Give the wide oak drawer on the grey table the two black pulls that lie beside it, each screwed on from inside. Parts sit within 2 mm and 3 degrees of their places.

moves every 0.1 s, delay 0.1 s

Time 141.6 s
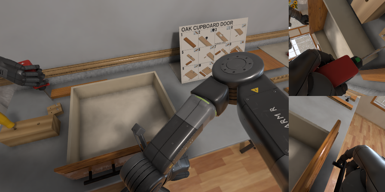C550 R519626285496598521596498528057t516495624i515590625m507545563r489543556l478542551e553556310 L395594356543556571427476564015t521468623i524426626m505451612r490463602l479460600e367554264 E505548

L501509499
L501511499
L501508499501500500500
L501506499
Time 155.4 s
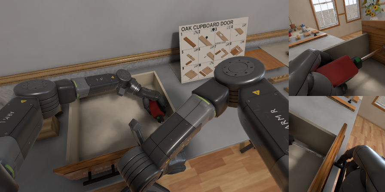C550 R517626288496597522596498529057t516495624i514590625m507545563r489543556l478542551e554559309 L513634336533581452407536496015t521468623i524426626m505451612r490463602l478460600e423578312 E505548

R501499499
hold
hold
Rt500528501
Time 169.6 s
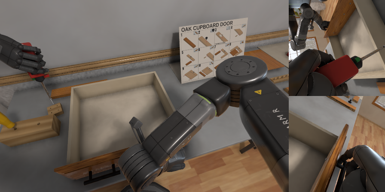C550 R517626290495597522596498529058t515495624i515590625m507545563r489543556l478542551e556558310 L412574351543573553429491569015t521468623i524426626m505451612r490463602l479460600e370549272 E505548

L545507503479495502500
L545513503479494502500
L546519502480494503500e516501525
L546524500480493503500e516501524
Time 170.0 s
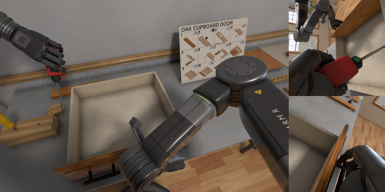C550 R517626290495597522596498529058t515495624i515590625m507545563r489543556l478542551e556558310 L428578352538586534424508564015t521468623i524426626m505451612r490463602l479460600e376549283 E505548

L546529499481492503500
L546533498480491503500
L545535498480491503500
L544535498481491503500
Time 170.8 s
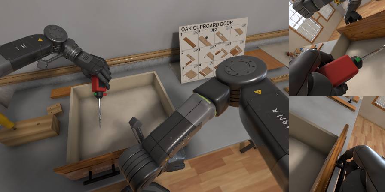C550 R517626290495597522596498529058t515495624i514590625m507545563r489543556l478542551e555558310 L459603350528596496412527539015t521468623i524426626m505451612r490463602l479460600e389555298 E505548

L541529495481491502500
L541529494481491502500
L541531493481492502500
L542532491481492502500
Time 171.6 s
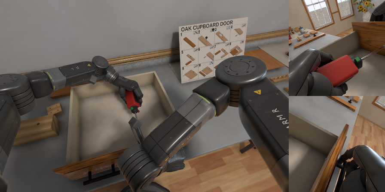C550 R517626290495597522596498529058t515495624i514590625m507545563r489543556l478542551e555558310 L488628343528585455406534504015t521468623i524426626m505451612r490463602l479460600e411572310 E505548

L509512493
hold
L501499499
hold
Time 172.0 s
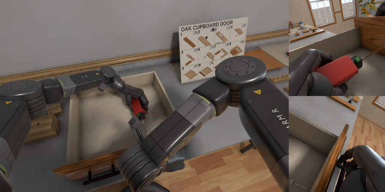C550 R517626290495597522596498529058t515495624i514590625m507545563r489543556l478542551e555558310 L493635340529582450406533499015t521468623i524426626m505451612r490463602l479460600e414576310 E505548

hold
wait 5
L502497496
L502497493499500500500
L502497493
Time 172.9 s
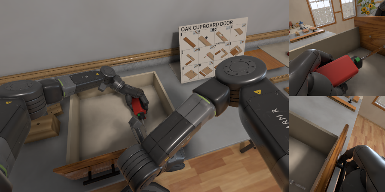C550 R517626290495597522596498529058t515495624i514590625m507545563r489543556l478542551e555558310 L494635339529582451406533499015t521468623i524426626m505451612r490463602l479460600e414576310 E505548

hold
hold
hold
L501499499
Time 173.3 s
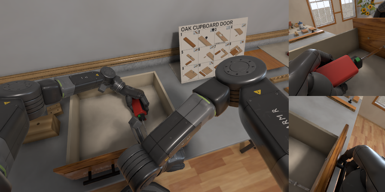C550 R517626290495597522596498529058t515495624i514590625m507545563r489543556l478542551e555558310 L494634338529581450406533499015t521468623i524426626m505451612r490463602l479460600e413576310 E505548

L501499498
hold
hold
hold
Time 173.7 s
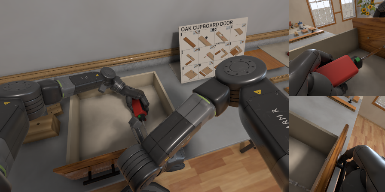C550 R517626290495597522596498529058t515495624i514590625m507545563r489543556l478542551e555558310 L494635338529581450406533499015t521468623i524426626m505451612r490463602l479460600e413576309 E505548

L501498498
L501498497
L501498497500499501500
L501498497e498495500
hold
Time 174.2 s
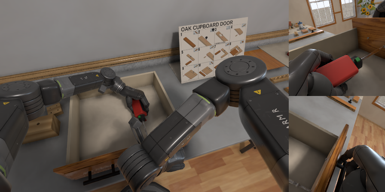C550 R517626290495597522596498529058t515495624i514590625m507545563r489543556l478542551e555558310 L494635337529581450406533499015t521468623i524426626m505451612r490463602l479460600e413576309 E505548

hold
hold
hold
L501498496
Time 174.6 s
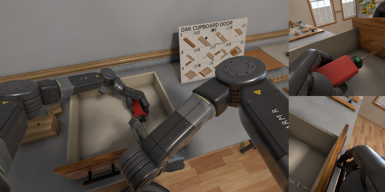C550 R517626290495597522596498529058t515495624i514590625m507545563r489543556l478542551e555558310 L494635337529582450405533498015t521468623i524426626m505451612r490463602l479460600e412575309 E505548

L502498493
L503498491
R500499500 L503498491
L503498492
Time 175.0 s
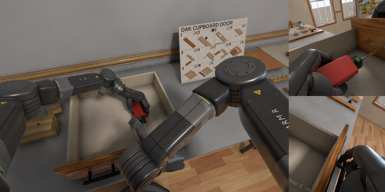C550 R517626290495597522596498529058t515495624i514590625m507545563r489543556l478542551e555558310 L495635335529582450405533498015t521468623i524426626m505451612r490463602l479460600e411575309 E505548

L502498493
L502498494
L502499494
hold
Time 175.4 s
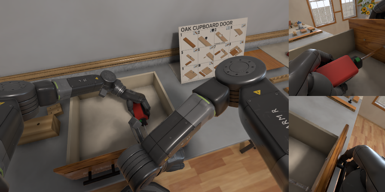C550 R517626290495597522596498529057t515495624i514590625m507545563r489543556l478542551e555558310 L495635333529582450405532498015t521468623i524426626m505451612r490463602l479460600e410575308 E505548

R501499500
Rt504528501
L502498496
L502498496501501500500
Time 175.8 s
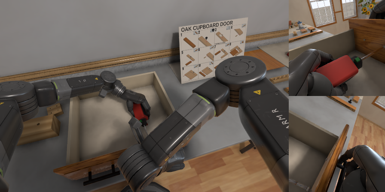C550 R517626290495597522596498529058t515495624i514590625m507545563r489543556l478542551e555558309 L495635332529581450405533498015t521468623i524426626m505451611r490463602l478460600e410575308 E505548

hold
hold
hold
L502499494
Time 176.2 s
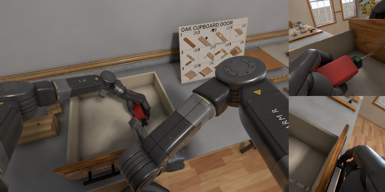C550 R517626290495597522596498529058t515495624i514590625m507545563r489543556l478542551e555558309 L495635332529582450406533498015t521468623i524426626m505451611r490463602l478460600e410575308 E505548

hold
hold
R500499501
hold
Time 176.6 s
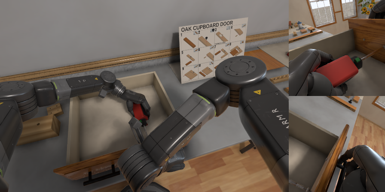C550 R517626290495597522596498529058t515495624i514590625m507545563r489543556l478542551e555558309 L495635332529582450406533498015t521468623i524426626m505451611r490463602l478460600e409575308 E505548

hold
hold
hold
hold
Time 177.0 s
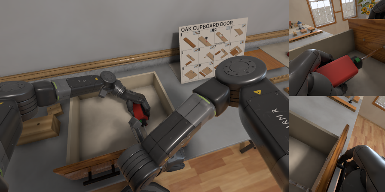C550 R517626290495597522596498529057t514495624i514590625m507545563r489543556l478542551e555558309 L495635332529582450406533498015t521468623i524426626m505451611r490463602l478460600e409575308 E505548

hold
hold
hold
R500499501500500501500
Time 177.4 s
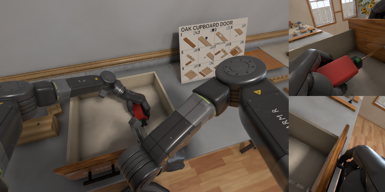C550 R517626290495597522596498529057t514495624i514590625m507545563r489543556l478542551e555558309 L495635332529582450406533498015t521468623i524426626m505451611r490463602l478460600e409575308 E505548

Re500491501
R501498501500500502500e500487501
Re498486501
R501498501500500502500
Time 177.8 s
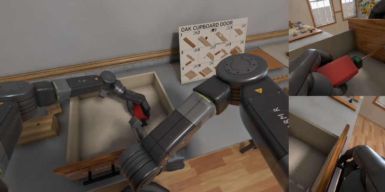C550 R517626290495598521596499529058t514495624i514590625m507545563r489543556l478542551e555556310 L495635332529582450406533498015t521468623i524426626m505451611r490463602l478460600e409575308 E505548

hold
hold
hold
hold
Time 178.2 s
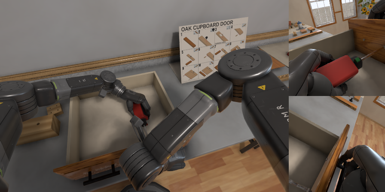C550 R517626290493598521596500529058t514495624i514590625m507545563r489543556l478542551e555554310 L495635332529582450406533498015t521468623i524426626m505451611r490463602l478460600e409575308 E505548

hold
hold
L502498495
hold
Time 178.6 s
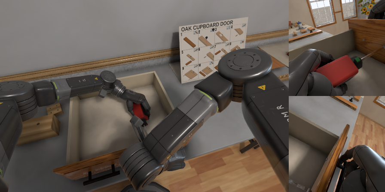C550 R517626290493598521596500529058t514495624i514590625m507545563r489543556l478542551e555554310 L495635332529582450406533498015t521468623i524426626m505451611r490463602l478460600e409575308 E505548

hold
L503499495
hold
hold
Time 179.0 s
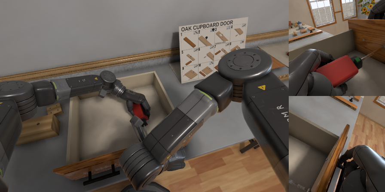C550 R517626290493598521596500529058t514495624i514590625m507545563r489543556l478542551e555554310 L495634332529582450406533498015t521468623i524426626m505451611r490463602l478460600e409575308 E505548

hold
hold
hold
Rt506528501
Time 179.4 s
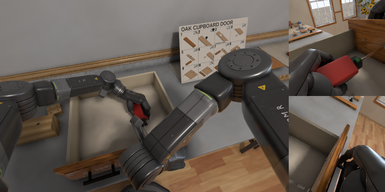C550 R517626290493598521596500529058t514495624i514590625m507545563r489543556l478542551e555554310 L495635332529582450406533498015t521468623i524426626m505451611r490463602l478460600e409575308 E505548

hold
hold
L502499495
hold
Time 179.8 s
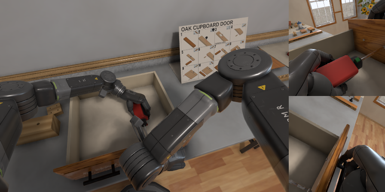C550 R517626290493598521596500529058t515495624i514590625m507545563r489543556l478542551e555554310 L495635332529582450406533498015t521468623i524426626m505451611r490463602l478460600e409575308 E505548

hold
hold
L503499494
L503499493
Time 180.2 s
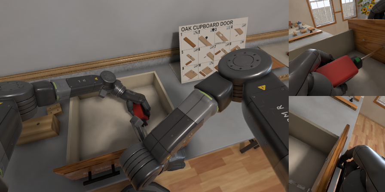C550 R517626290493598521596500529058t515495624i514590625m507545563r489543556l478542551e555554310 L495635332529582450406533498015t521468623i524426626m505451611r490463602l478460600e409575308 E505548

hold
hold
L503499493
hold
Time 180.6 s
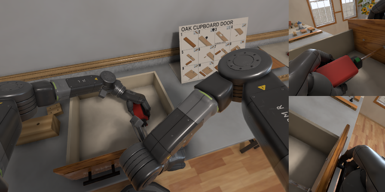C550 R517626290493598521596500529058t515495624i514590625m507545563r489543556l478542551e555554310 L495635331529582450406533498015t521468623i524426626m505451611r490463602l478460600e409575308 E505548

hold
hold
L503499493
hold
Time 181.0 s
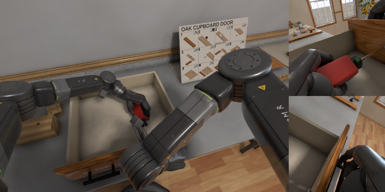C550 R517626290493598521596500529058t515495624i514590625m507545563r489543556l478542551e555554310 L495635331529582450406533498015t521468623i524426626m505451611r490463602l478460600e409575308 E505548

hold
hold
hold
hold
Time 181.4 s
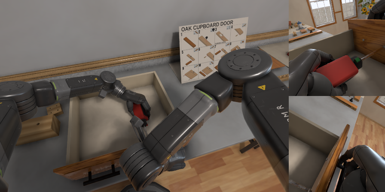C550 R517626290493598521596500529058t515495624i514590625m507545563r489543556l478542551e555554310 L495635331529582450406533498015t521468623i524426626m505451611r490463602l478460600e409575307 E505548

hold
L503499493
hold
hold
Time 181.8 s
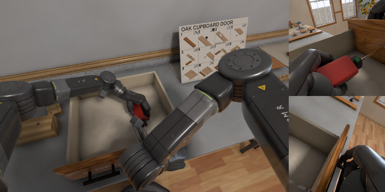C550 R517626290493598521596500529058t515495624i514590625m507545563r489543556l478542551e555554310 L496635331529582450406533498015t521468623i524426626m505451611r490463602l478460600e409575307 E505548

hold
L503499493
hold
hold
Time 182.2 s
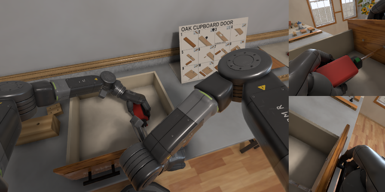C550 R517626290493598521596500529058t515495624i514590625m507545563r489543556l478542551e555554310 L496634331529582450406533498015t521468623i524426626m505451611r490463602l478460600e409575307 E505548

hold
L503499493
hold
hold
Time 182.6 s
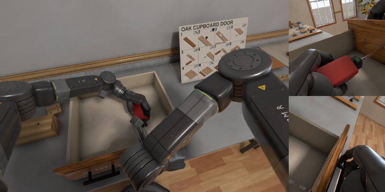C550 R517626290493598521596500529058t515495624i514590625m507545563r489543556l478542551e555554310 L496634331529582450406533498015t521468623i524426626m505451611r490463602l478460600e409575307 E505548

hold
hold
hold
L503499493
